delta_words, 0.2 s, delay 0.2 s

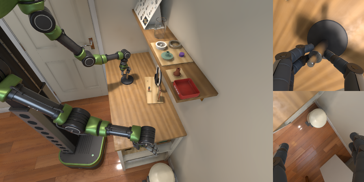R 64 883 275, 29 95 -5, 89 -29 -35, 126, tips 0 -75 146, 12 74 147, -12 74 147. L -89 990 1063, 20 95 23, -60 30 -74, 19, tips 0 19 145, 12 -18 147, -12 -16 147. Base. Camera 1917, 1 77 64, 100 -1 0

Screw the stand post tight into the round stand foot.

R right 0 L right 1 up 1 away 2 cw 61 close 15t500487495i500510497m500510497 B500500500
